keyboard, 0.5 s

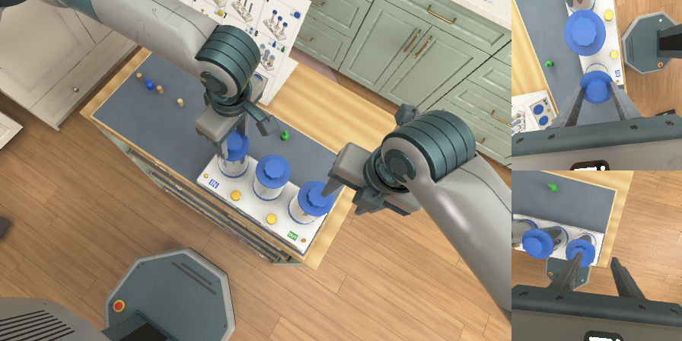R 200 548 119, -1 100 0, 88 1 -48, 62. L -20 585 252, 0 100 0, -60 0 -80, 58. Base. Camera 785, 5 95 30, 100 -5 0

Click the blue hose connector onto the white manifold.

L> q56
